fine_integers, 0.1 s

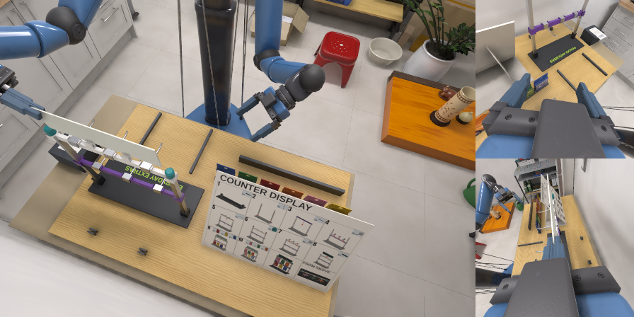R 695 -219 1276, 14 87 -47, 99 -16 -1, 2. L 508 237 1112, 46 -69 -56, -83 -56 -1, 94. Base. Camera 985 257 1763, -48 -4 -88, -18 98 5
69539,-21914,127610,-17067,-14454,-10193,191,50774,23735,111181,21530,-11552,11492,9387,0,0,0

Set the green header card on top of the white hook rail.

69578,-21916,127470,-17083,-14388,-10112,286,50751,23728,111179,21532,-11553,11492,9387,-2,-10,-3
